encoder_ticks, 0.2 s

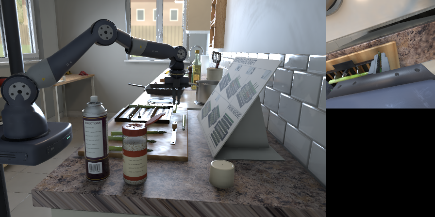R joints -30 60 38 0 81 -60, 610 313 47, 1 0 -100, 100 0 1, 8. Torso joints 496. Base. Camera 653 -812 285, -9 97 -23, 100 10 1
1709,2732,2480,2043,2974,1360,8,496,0,0,2048

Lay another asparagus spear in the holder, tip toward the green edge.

1714,2701,2487,2043,3001,1452,8,496,0,0,2048
